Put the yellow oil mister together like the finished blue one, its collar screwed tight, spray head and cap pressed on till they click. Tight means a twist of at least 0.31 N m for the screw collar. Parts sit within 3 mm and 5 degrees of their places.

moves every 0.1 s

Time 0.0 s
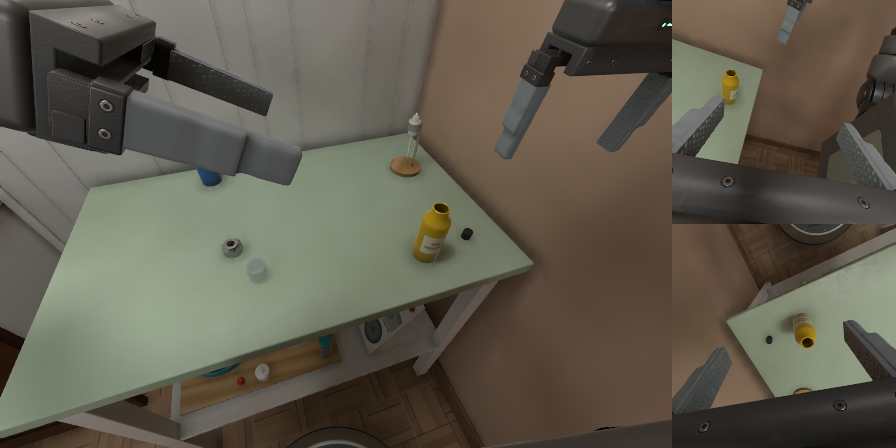C547 R559543316500600500401500489110e609476275 L490525296585548519529486405110e380523299

R500500500500500500460 L500500500500500500466
R500501504500497500460 L498504502498499501500
R500503510501491499460 L496509506496496502500
R499506522502483498500 L491519513491492504500
R498510534503474496470 L485530519486488506500
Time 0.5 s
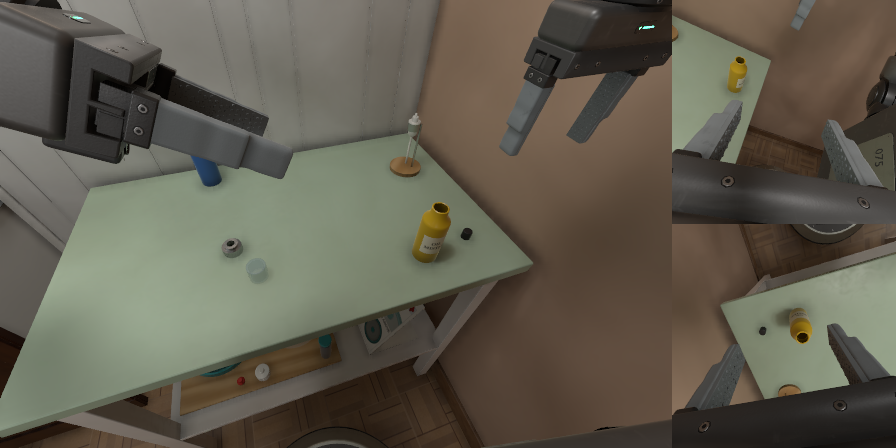C547 R559544321501600501403502475082e606476278 L488530299582553521536481409079e379524299

R498513542504468495500e479498519 L481538524483485508500
R498513545504465494500e478499519 L479542526482483509500e491502493
R499512544504465494500e479501520 L480541525482483509500e490494489
R500512544505465493500e480503519 L480540524482482509500e494492491
R500512545506466493500e482505520 L480540524483481510500e499491495
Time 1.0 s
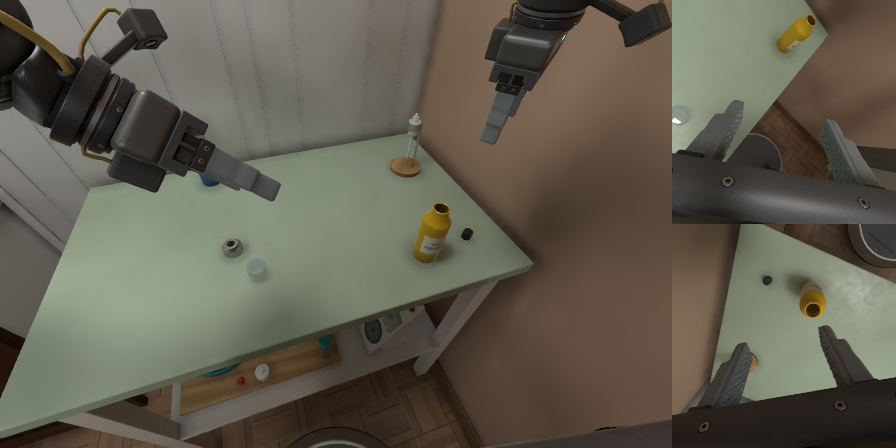C547 R558551344508599511438514422066e595477289 L477552312565572523565461435076e375525296

R499513546506466492500e486511524 L480540525484480510500e502489497
R499513545505466491500 L479540526485480510500e505490500
R499512545505467490500e488513523 L479540525485480510500e509490503
R498511544506468490500e489515523 L479539523486480511500e513492507
R498512544506467489500e491517523 L480539523487480511500e516493509
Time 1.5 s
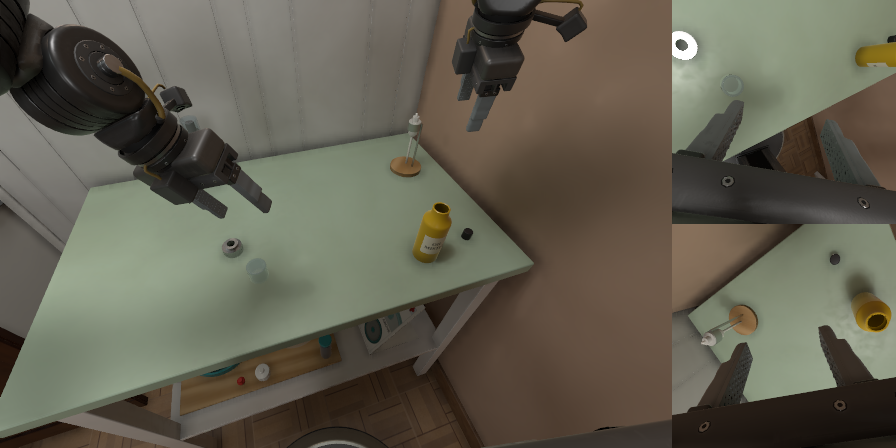C547 R557558371513595528506528404066e587483302 L465576327539590518592464481076e378520297

R499512544505467488500e492518523 L480539523488479511500e518491510
R499512545505468487500e493520523 L480539524488478511500e521494512
R498511545505468487500e493522523 L480539524489478511500e524496514
R497511545505469486500e494525523 L479539524490478511500e526500516
R497512545505469485500e492525523 L480538523491479512500e529500517
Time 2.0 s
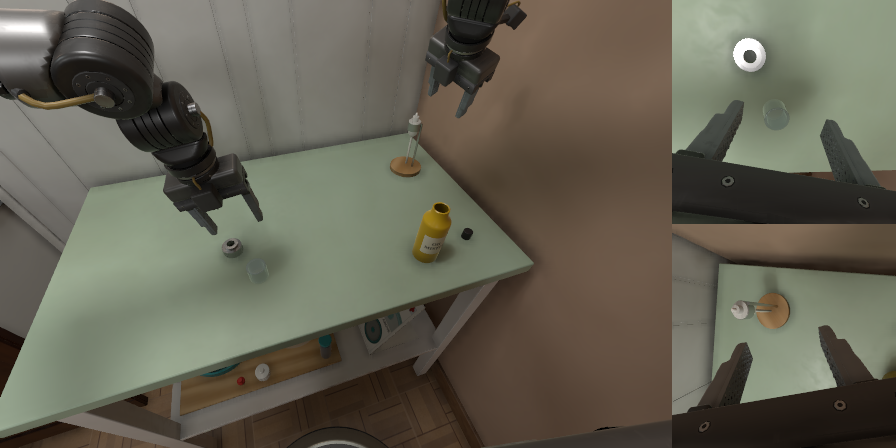C547 R556565396515589544566524429066e582495314 L453598340513599508595485527076e390518304

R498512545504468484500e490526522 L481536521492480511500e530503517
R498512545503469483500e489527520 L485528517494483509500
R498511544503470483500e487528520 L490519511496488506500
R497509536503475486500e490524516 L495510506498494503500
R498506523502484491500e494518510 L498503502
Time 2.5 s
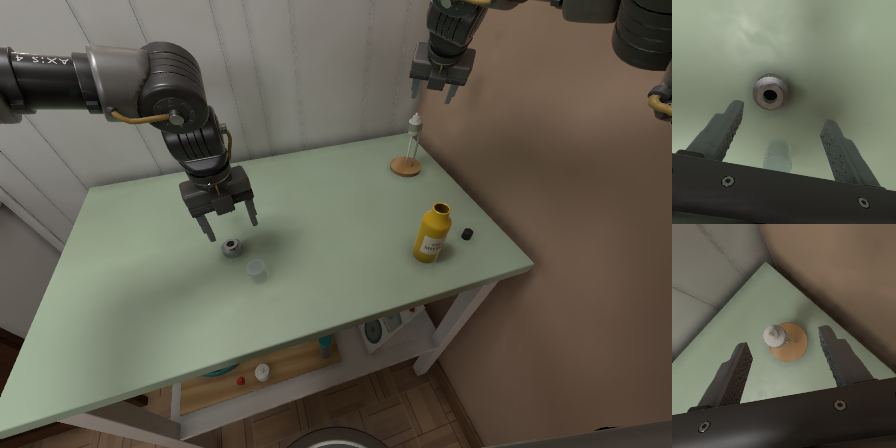C547 R555571416513583554595504470066e576509325 L447610347501600500588499548076e401521310

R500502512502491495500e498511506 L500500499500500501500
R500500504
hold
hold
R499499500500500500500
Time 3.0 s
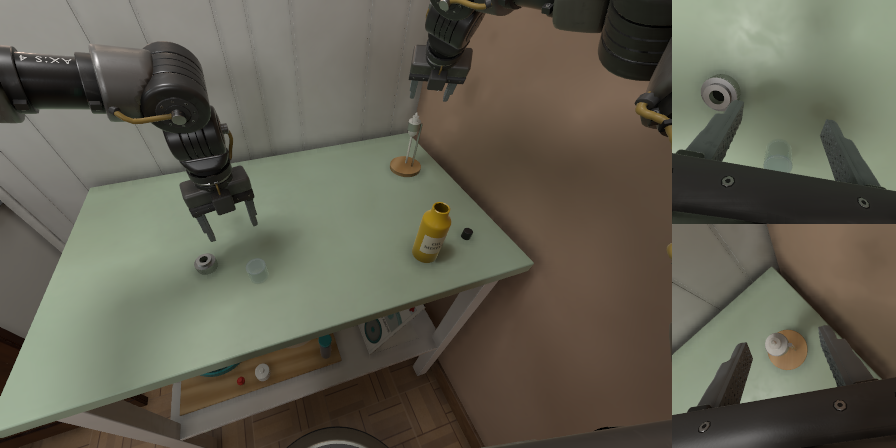C547 R555572420513582556598500478066e575512327 L447610347500600500588500548076e402521311

hold
hold
hold
R498504503 L496500496
R495509506 L490500492
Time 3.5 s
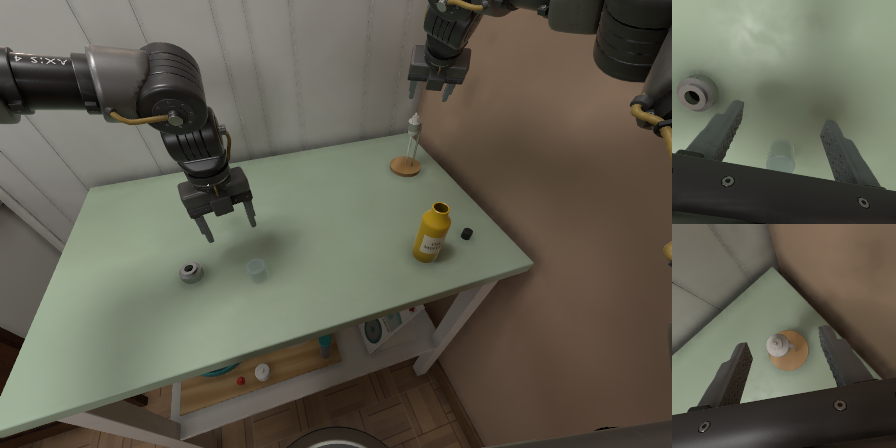C547 R555572420512582556598500478066e574512327 L446610347500600500588500548076e400521310

R492518508 L481500485
R491524510500500500466 L472501478
R494525507 L467504474500500499500
R497521503 L468508473500500499482
R499516500 L474517478
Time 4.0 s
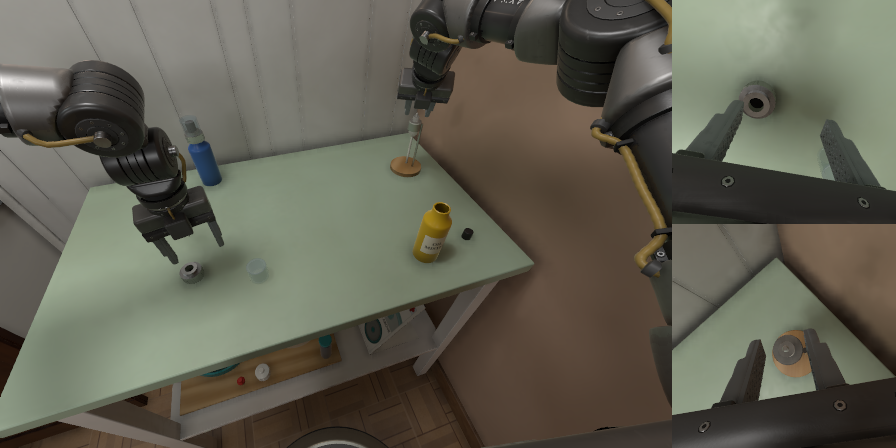C547 R552584424513582556598500478033e571520331 L430613334501600501588499548076e384523302

R501511499 L482525484
R501506500 L492524492e493513500
L498521498e501510504
R500500500 L500516500
L500512499
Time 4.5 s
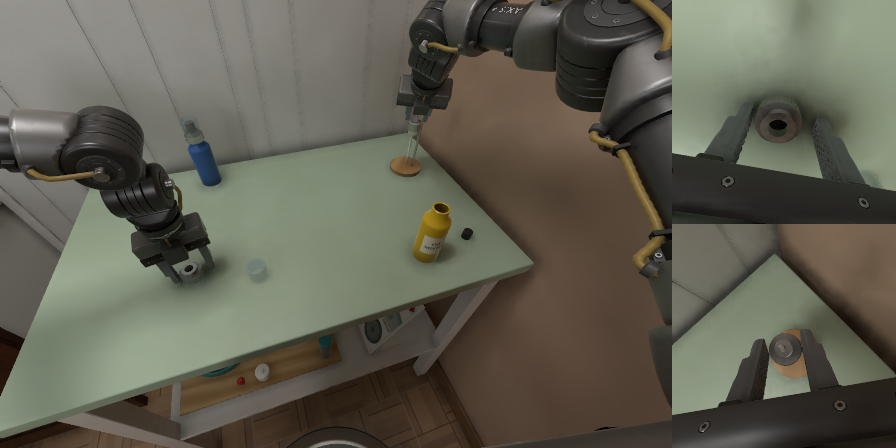C547 R552587424512582556598500478032e571521331 L427624331501600500588499548058e379530301

L499506500
hold
hold
R500500500500500500468 L501500500500500500460
L501500500500500500460
L500500499500500500460
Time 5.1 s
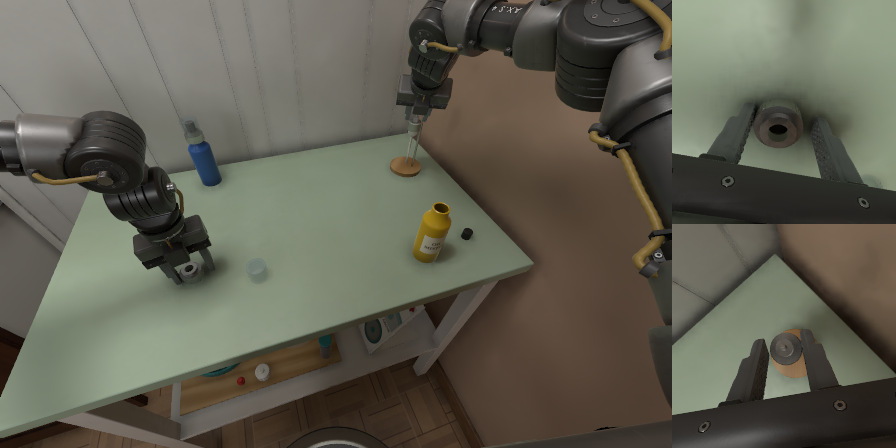C547 R552587424512582556598500478032e571521331 L427625331501600500588499548048e379531302

L500499499500500500460
L500500500500500500490
L500500500500500500490
L500500500500500500490
hold
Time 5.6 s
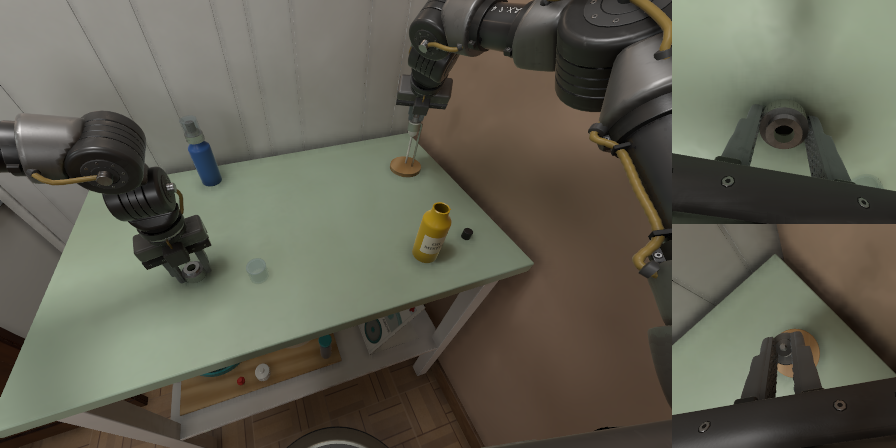C547 R552587424512582556598500478015e571521331 L427625331501600500588499548041e379531302

hold
hold
R501493500 L500493500
R501484500 L500487501500497500500
R500469499 L499483508500485500500
R500457499 L498482516500473501500
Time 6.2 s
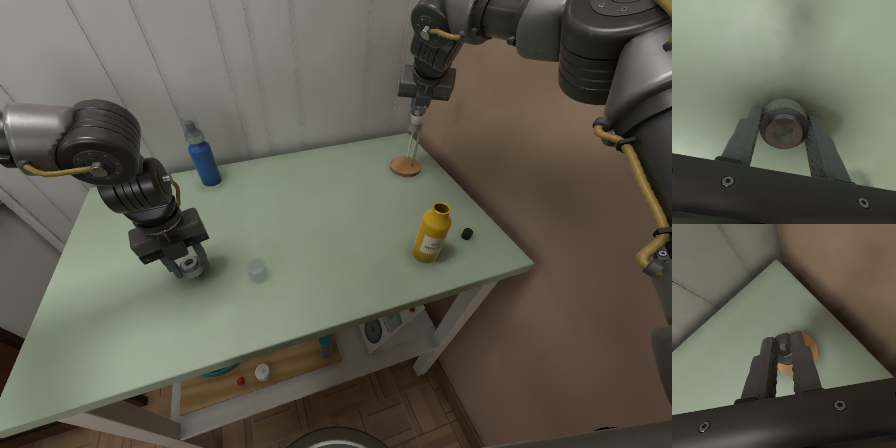C547 R552580424512582556598500478015e570518330 L427621332501600500582499557041e379528301

R500450500 L497486525499468501500
R500449500 L496493531499467500500e514497509
R498449498500498500500 L496497534500467500500e518493510
R493451494500494500500e482484491 L496498533501470501500e518496510
R483460483500488499500 L497498525501478501500e513501508
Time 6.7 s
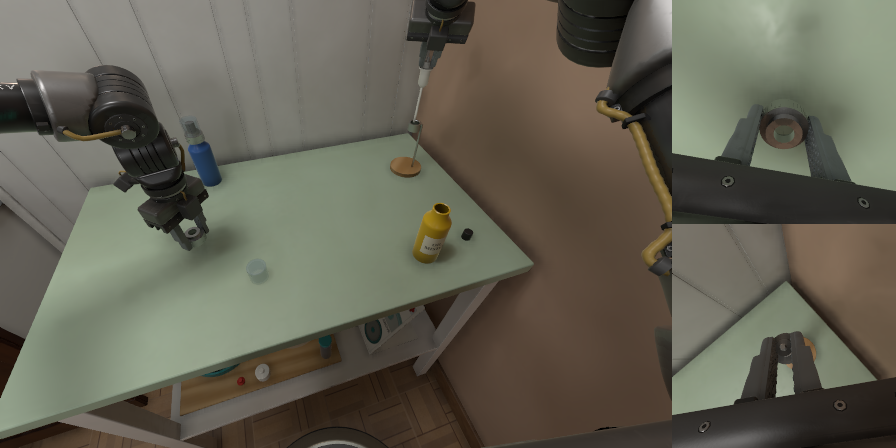C547 R551555423511582556598500481015e560508325 L425617347500600499539501592041e388526305

R472470471500484499500 L499499516501486500500e507503505
R466475464500482500500 L500500507501493500500e504502503
R464480462500482501500 L500500501
R463484462500482501500 L500499500500500500500
R462485462499482500500e515482483
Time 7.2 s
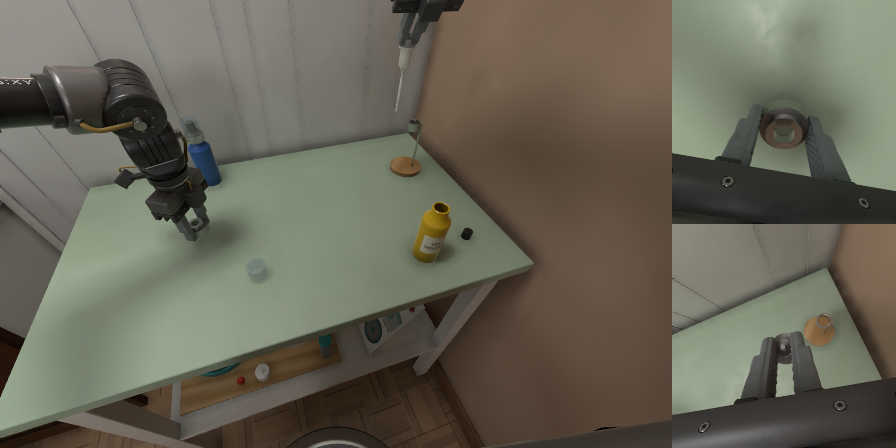C547 R532539405492581558599499515015e573494316 L424616353500600500522500598041e390527307

R463486462499483500500
R463486460499483501500
R462486460499482501500
R463486462499483500500 L500500499
R465487464500484500500
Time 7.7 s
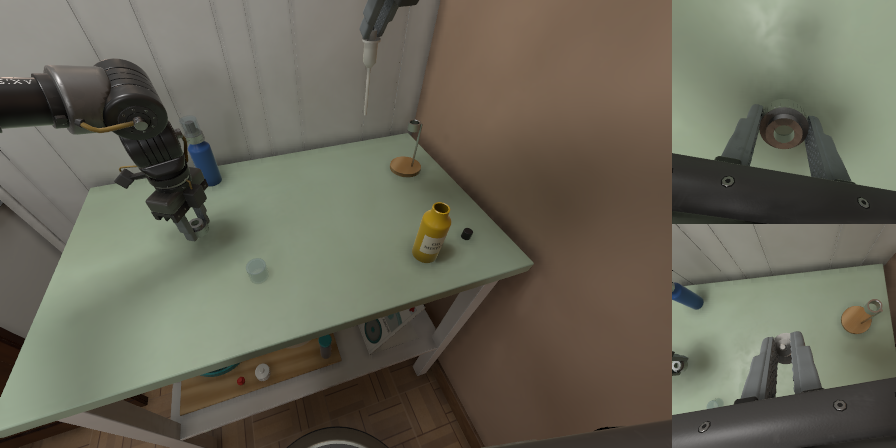C547 R512531384474582551589499545015e576487309 L424616353500600500522500598041e389527307

R468489466500485501500
R477491475500489501500
R487494485499493500500
R493498493
hold
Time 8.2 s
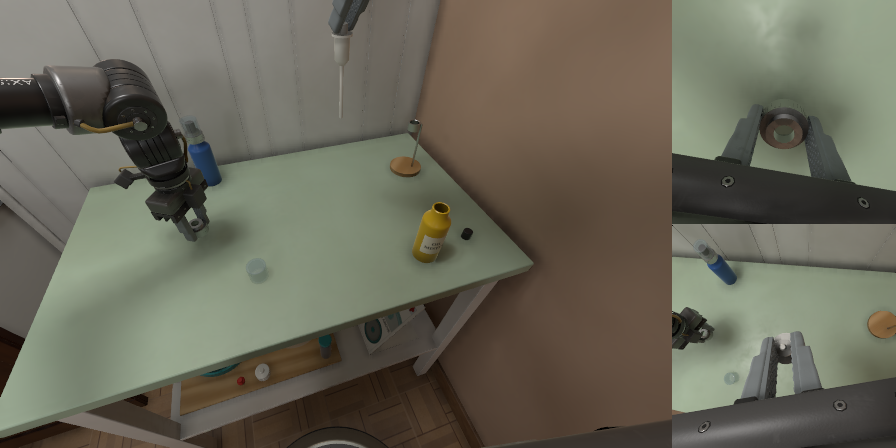C547 R501527372466582546580500560015e575484306 L424616353500600500522500598041e389527307

hold
hold
B500500499
B498500493
B493500481
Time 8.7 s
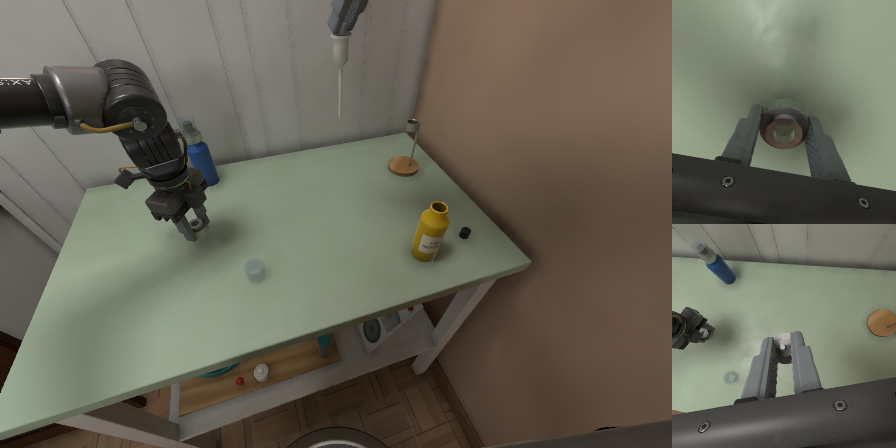C547 R501527372466582546580500560015e575484307 L424617353500600500522500598041e389527306

R502499499 L501499500 B488500467
L503498499 B484501454
R504498497 B481501444
B478501436
R501500499 L501499500 B476502431
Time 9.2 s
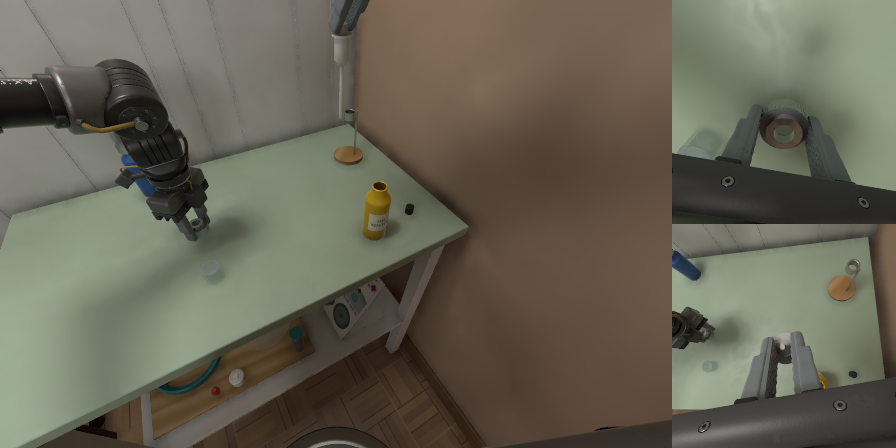C547 R501527372466582546580500560015e573484309 L424617353500600500522500598041e387527305

B474502426
B474502427
B475502430
R500499499 B477502434
B479501442
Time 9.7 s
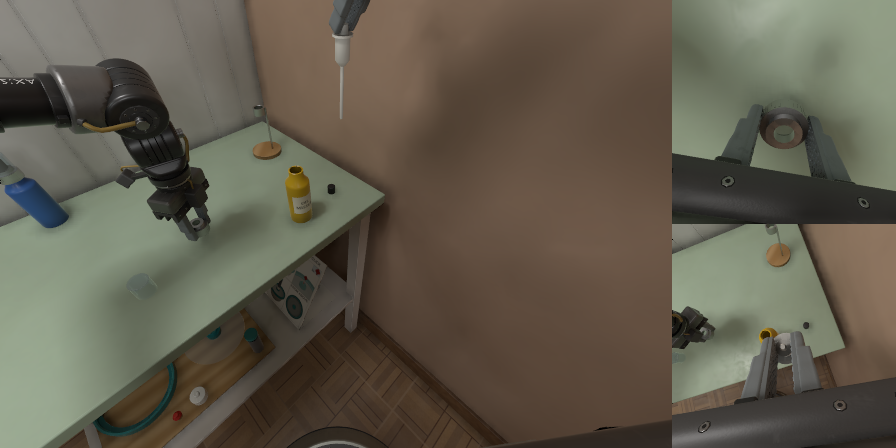C547 R502527372465582546580500560015e573485309 L425616353500600500522500598041e387527306

B482501451
R498500500 L498501500 B487501462
L498501500 B491500473
R498501502 B496500488
R496501501 L497500500
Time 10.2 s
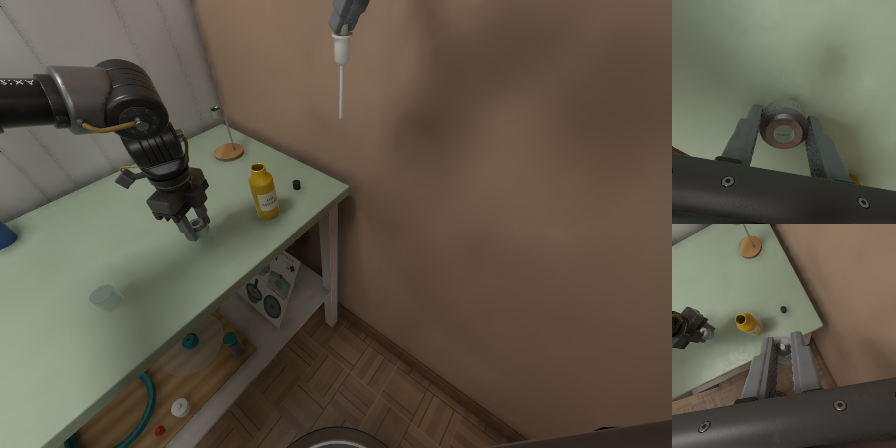C547 R501527372465582546580500560015e575485307 L424616353500600500522500598041e389527307

hold
hold
hold
L502499499
hold
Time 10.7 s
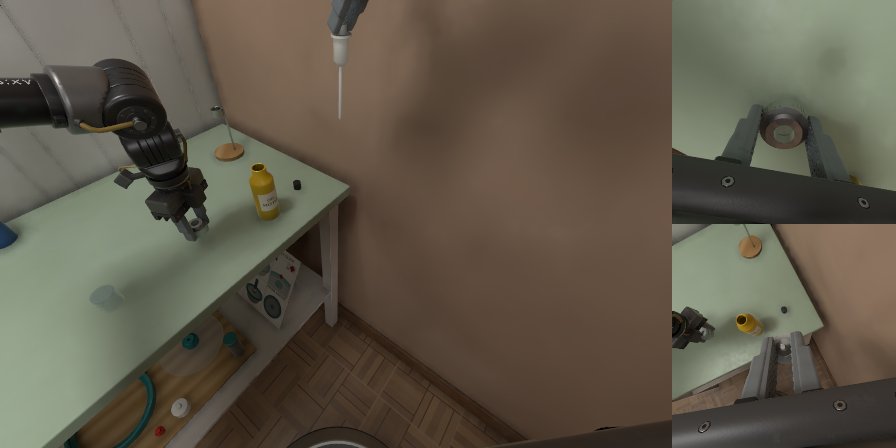C547 R501527372466582546580500560015e575484307 L424616353500600500522500598041e389527307

hold
hold
R500500500
hold
R501498499 L500498500
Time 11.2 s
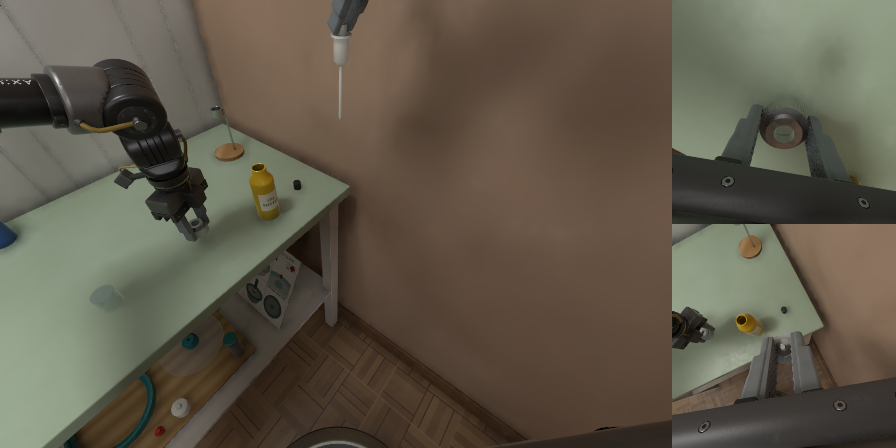C547 R501527372466582546580500560015e575485306 L424616353500600500522500598041e390527307

R500494499e500494500 L500494500e500494500
R499488500e500488500 L500488500e500488500
R500483499e500482500 L500483499e500483500
R500478499e500480500 L500478499e500480500
R501474500e498477499 L500474500e500476499
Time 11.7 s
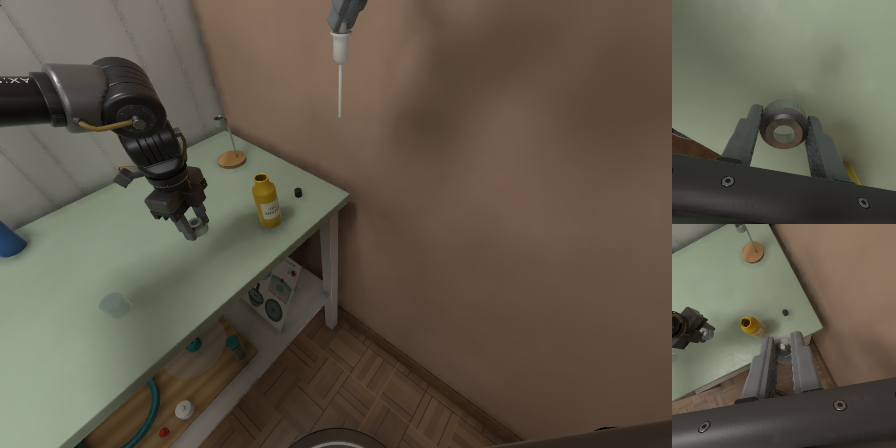C547 R501526372466582546580500560015e575484306 L424616353500600500522500598041e390527307

R500475500e498478499 L500475500e500477499
R500477500e499479499 L500477500e500478500
R500479500e500479499 L500479500e500479500
R500481500e501480500 L501481500e500480500
R501480500e501480500 L501480500e500480500
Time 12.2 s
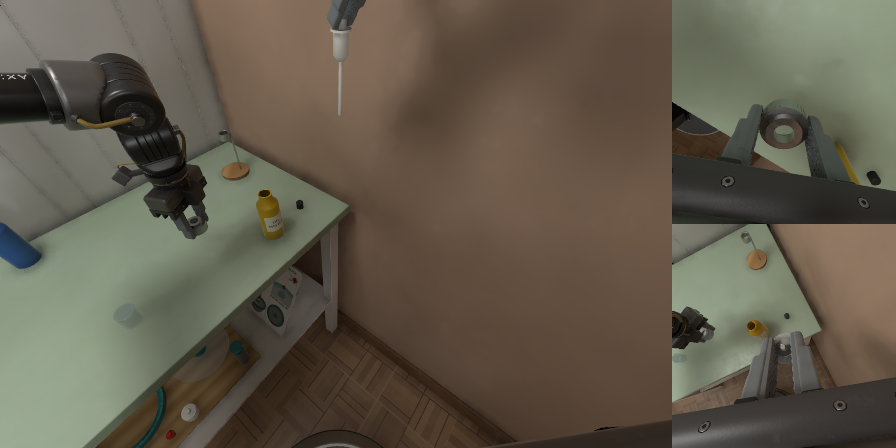C547 R501525372466582546580500560015e575485306 L424615353500600500522500598041e390527307

R501479500e500480500 L500479499e500480500
R500480499e500480500 L500480499e500480500
R500480499e500480500 L500481500e500480500
R500479500e500480500 L500480500e500480500
R500479500e500480500 L500479500e500480500
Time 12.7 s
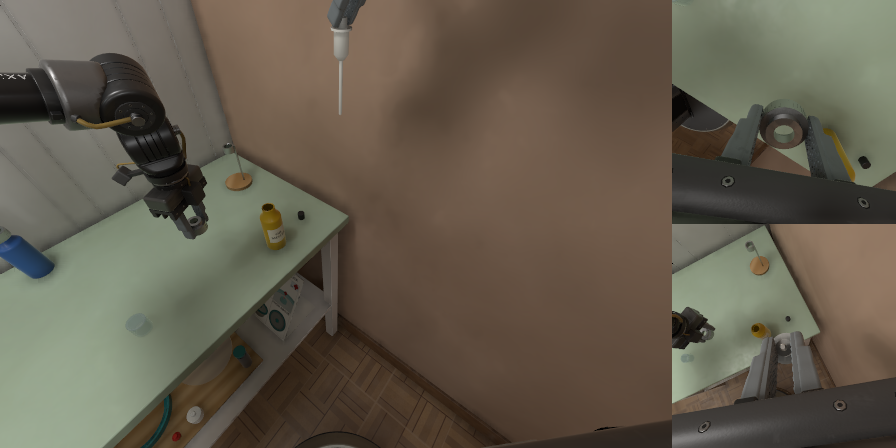C547 R501525372466582546580500560015e575484306 L424615353500600500522500598041e390526307

R500480500e500480500 L500479500e500480500
R500481500e501480500 L500480500e500480500
R500480499e501480500 L500480500e500480500
R500480499e500480500 L500480499e500480500
R500480500e500480500 L500480500e500480500
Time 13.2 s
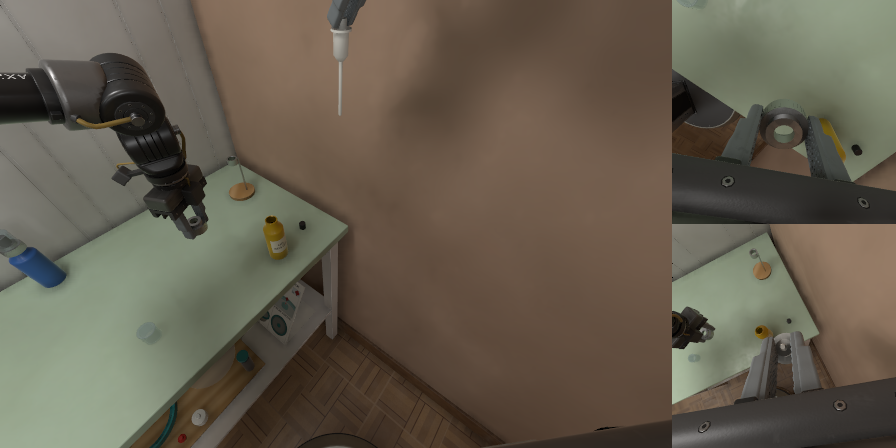C547 R501525372466582546580500560015e575485306 L424615353500600500522500598041e390527307

R500481500e500480501 L500481500e500481500
R500483500e502482502 L500484500e500482501
R500488500e503485502 L500488500e500485501
R501494500e502491501 L500493499
hold
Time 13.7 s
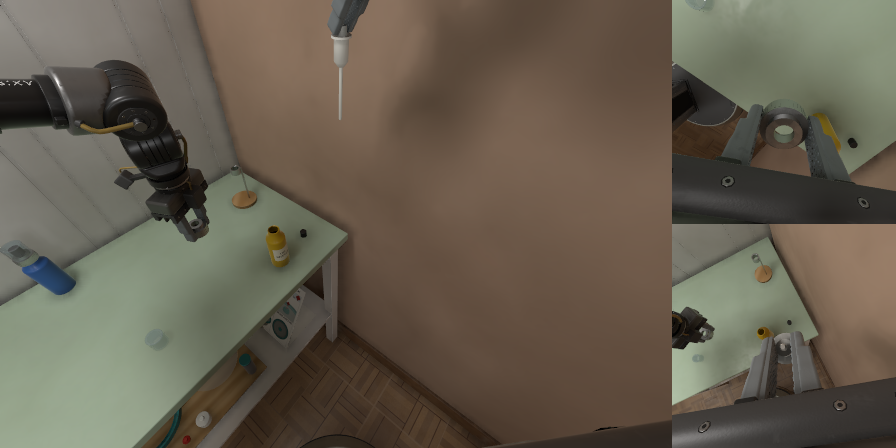C547 R501527372466582546580500560015e575485307 L424617353500600500522500598041e390527307

L500499500
hold
hold
hold
R497506499
R494516499
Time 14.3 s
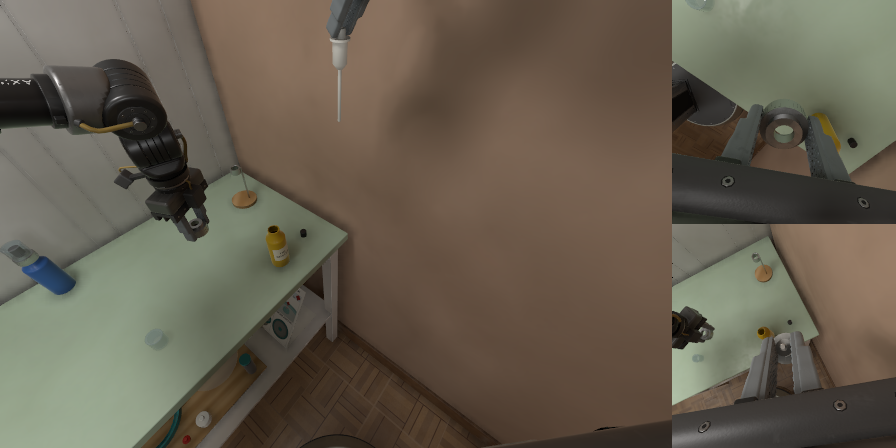C547 R500529372466582546580500560015e575485307 L424616353500600500522500598041e389527307

R489530500
R485541501
R482548501
R481551500
R482551499
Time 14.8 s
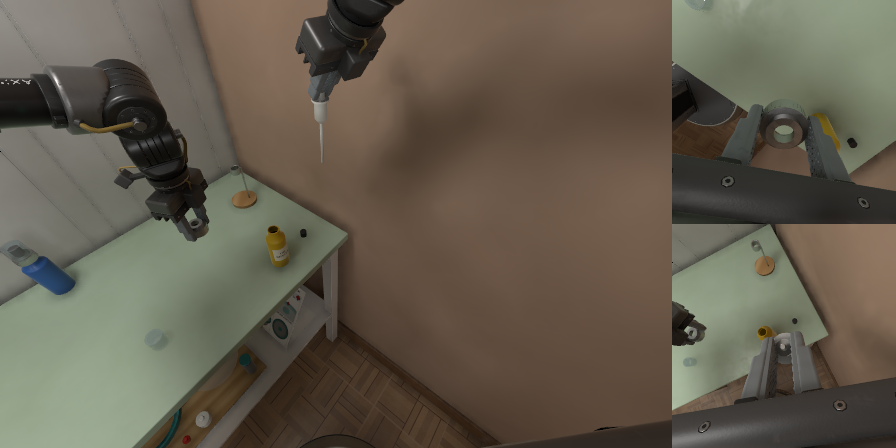C547 R491553372466582546580500560015e573495316 L424617353500600500522500598041e390527307

R482551499
R482551500e485524517
R481551500e483524516
R481551500e482527516
R481551499e481529515
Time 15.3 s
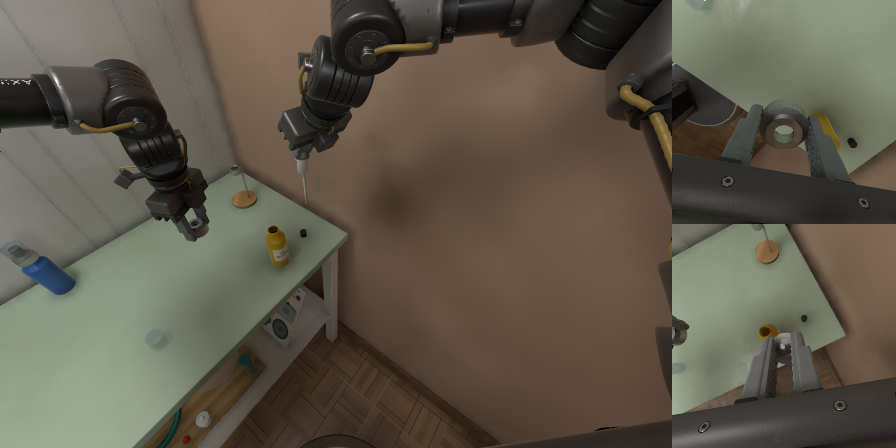C547 R481582372466582546580500560015e564509326 L424617353500600500522500598041e390527307

R483550499
R484545499
R488533500
R493520500
R498509499
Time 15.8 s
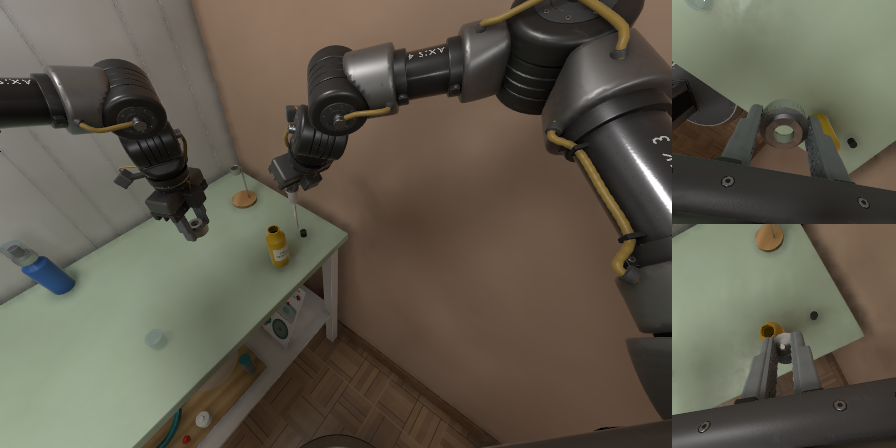C547 R474601372466582546580500560015e556522331 L424616353500600500522500598041e390527307

hold
hold
hold
R494500501
R486500503500501500500
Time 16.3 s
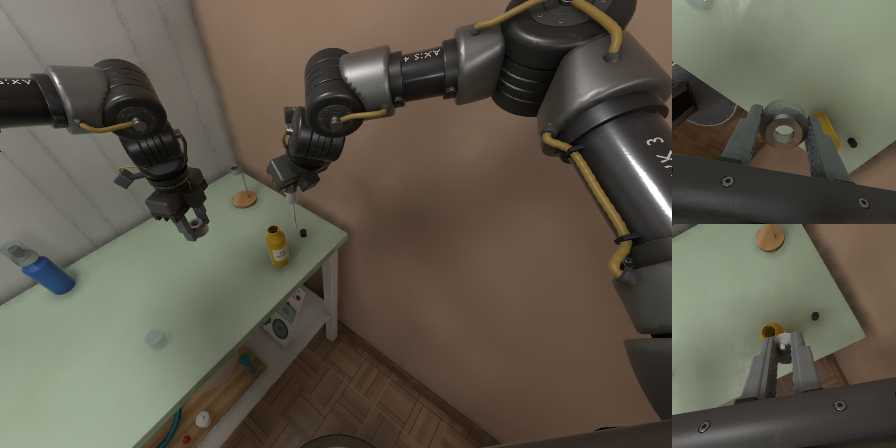C547 R472601373466582546580500560015e554523332 L424616353500600500522500598041e389527307

R477500505
R471501506
R470507505
R473514505
R483525504
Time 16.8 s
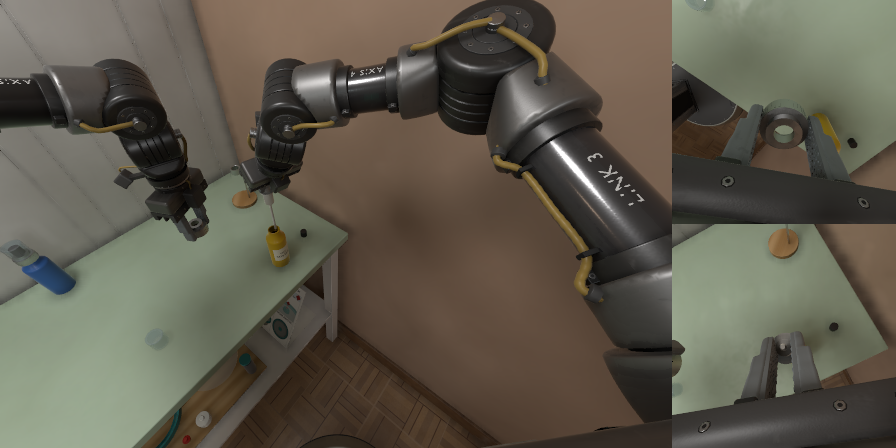C547 R458606376466582546580500560015e540528331 L424616353500600500522500598041e390527307

R494534502e490522503
R500538501e496524504
R501538499e497525504
R500535499e496524503
R500531500e497521502
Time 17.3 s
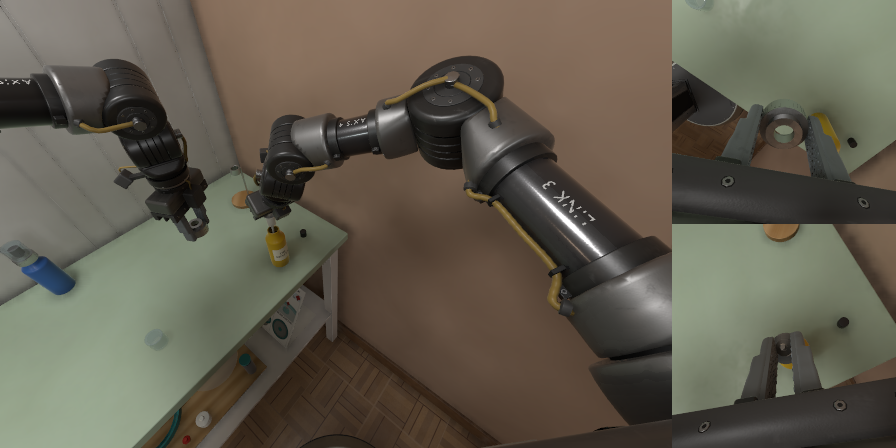C547 R457626376466582546580500560015e536541332 L424616353500600500522500598041e389527307

R500524499
R500517499
R501516500
R501515500
R501513499
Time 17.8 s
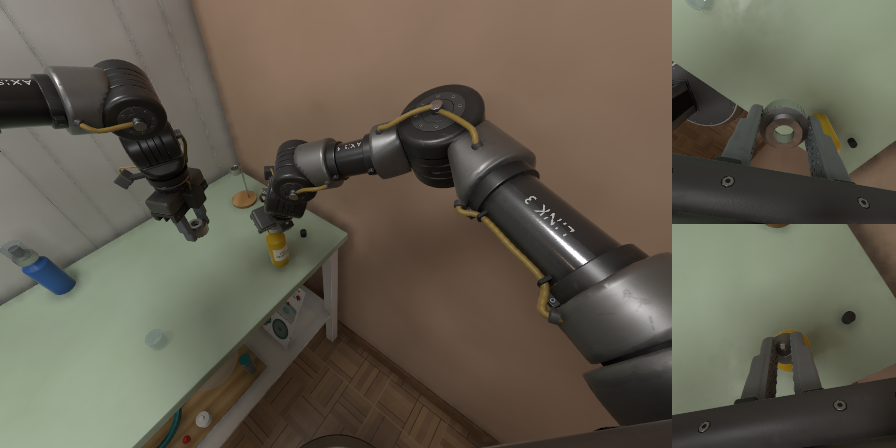C547 R457636376466582546580500560015e535549332 L424617353500600500522500598041e390527307

R500511499
R500506500
hold
hold
R500500500500500500520
hold
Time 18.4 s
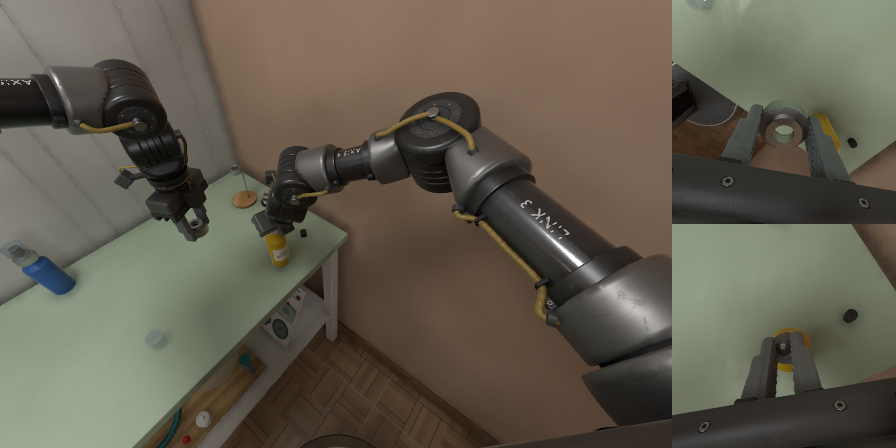C547 R457638376466582546580500560015e535551333 L424617353500600500522500598041e390527307

hold
hold
R500501499502500502540 L503501501500499500500
R501505499505500504540 L508502504500497500500
R502510500508500506540 L516505509500493500500
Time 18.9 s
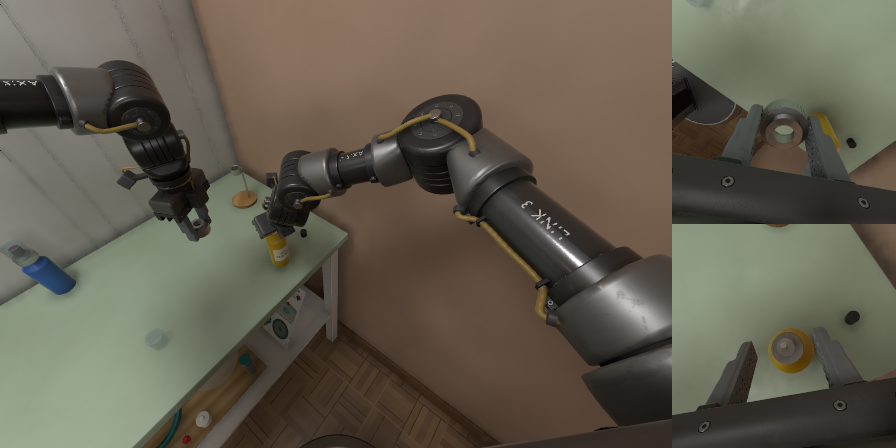C547 R458639376464579549580500560063e537552333 L426617354500600500520500598041e391527308

R502515500512500509529 L526509514500489500500
R501517500514500511500 L534512518500486500500
R500517502515500512500e514532501 L538514521501484500500
R498518503515500512500e513541498 L540515522501483500500
R497519504515500511500e511545495 L540514522500483500500
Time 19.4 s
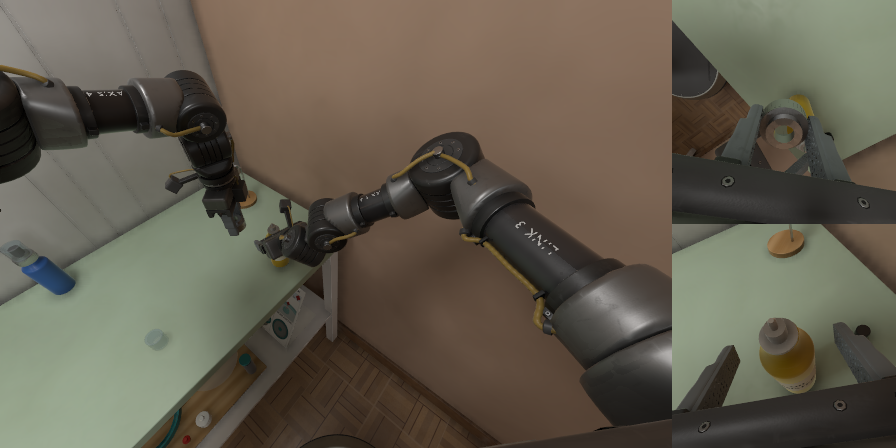C547 R457648376451556566580501559092e544568334 L444624364500600500493500600041e409535317

R496519506515500511500e502546491 L539513522500483500500
R495519508515500511500e494545486 L536513520501485500500
R495517507512499509480e493541484 L529510515501488500500
R496515503507499506500e496534486 L518507510501492500500
R497510500e498522491 L509503505501495500500
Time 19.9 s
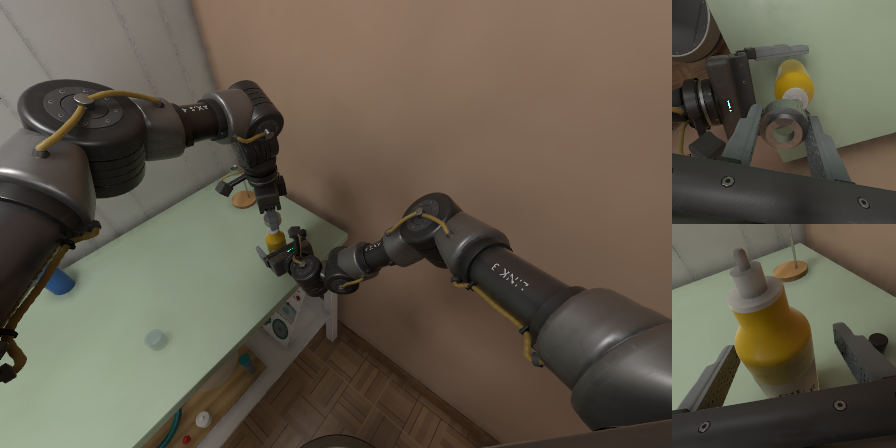C547 R455658380443532576580501560085e542590327 L461630373500600500468500595041e431543322

R498504499502500501500 L503501501
L500500500
hold
R500501500500500500460
R500501500500500500460
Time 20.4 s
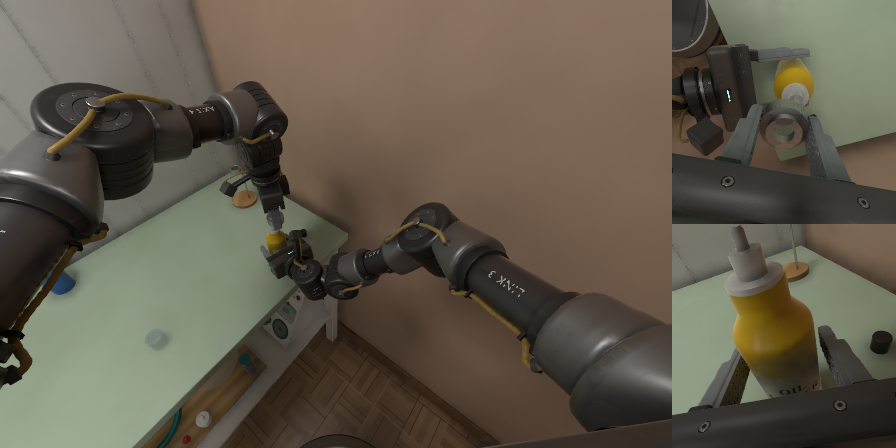C547 R455660380443530577580500559058e542592326 L462630374500600500466500594041e433544322

R500500500500499500460
R500499500500499500490
R500499500500500500490
R500499500500501500490
hold
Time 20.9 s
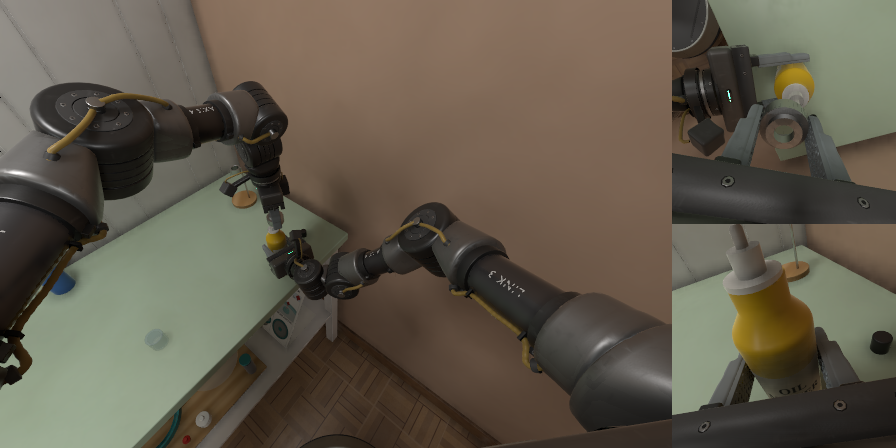C547 R455660380443531576580500560053e542592326 L462630374500600500466500594041e433544322

R500500499500500500500
hold
hold
hold
L495503503
L491506505
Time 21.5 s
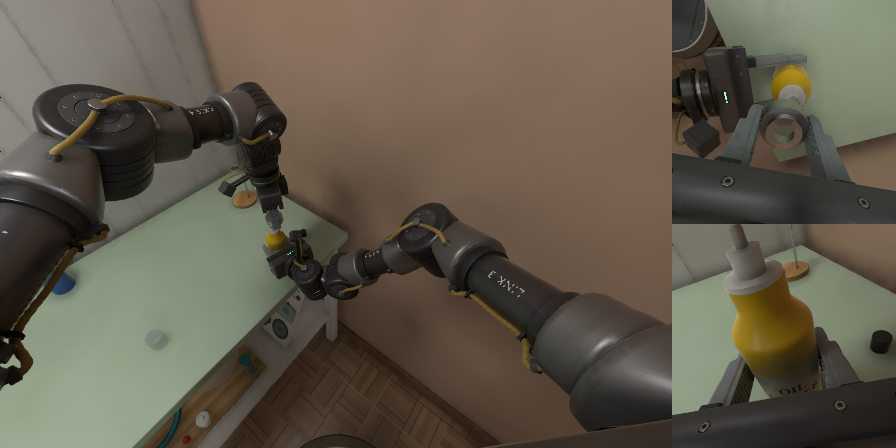C547 R455660380443530576580500560053e542593326 L460631375500600500466500594041e433544322

L492512504
L495516503
L498517501
L499516500
L500512500
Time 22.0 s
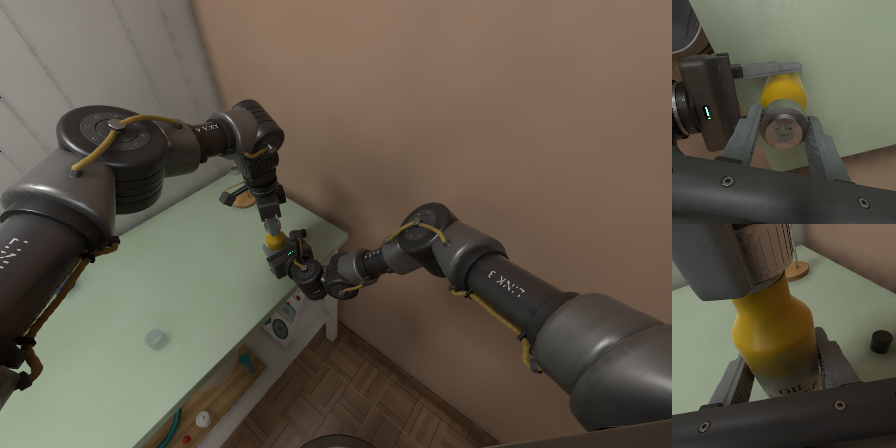C547 R455660380443531576580500560053e542592326 L458640376500600500466500594041e433550322

L500509499
hold
hold
L500502500
hold
L500502500500504500500
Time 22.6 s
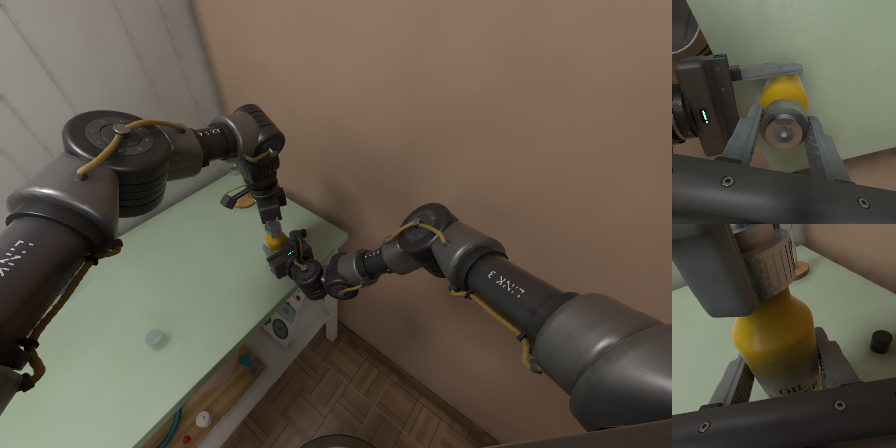C547 R455660380443530576580500560053e542593326 L458641376500600500467500594041e434552322

L500502500500523500500
L500502500500542500500
L500502500500551501500
L500502500500554501500
L500502500500553500500e500498500
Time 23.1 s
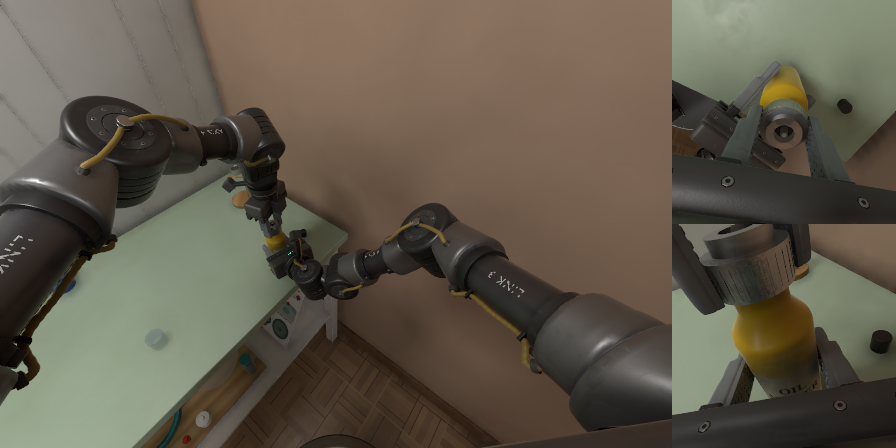C547 R455660380443530576580501560053e542593326 L458641376500600500547500588041e434548322

L500502500500553501500
L500502500500554501500e501501501
L500502500500553500500e499504500
L499502500500554500500e498502500
L500502500500554500500e500500500
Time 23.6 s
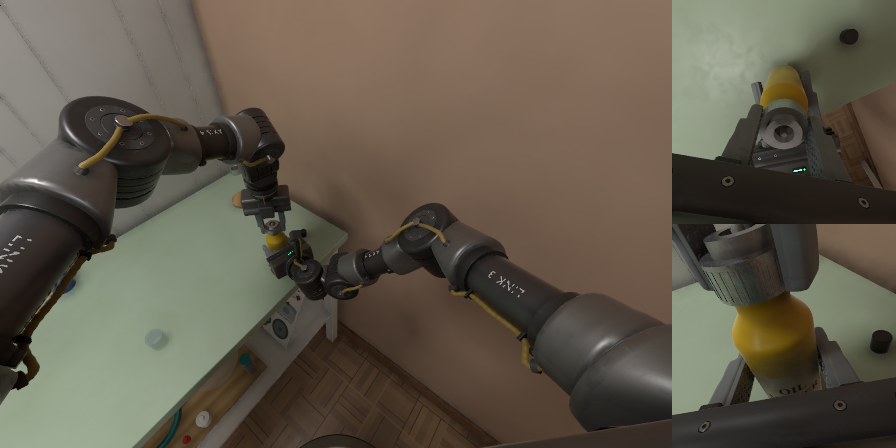C547 R455660380443531576580500560053e542593326 L458641376500600500600500508041e434548322

L500502500501553501500e500500499
L500502500501554501500e498502500
L499502500500553500500
L499501501500553500500e500500500
L500501500501554501500e499502500
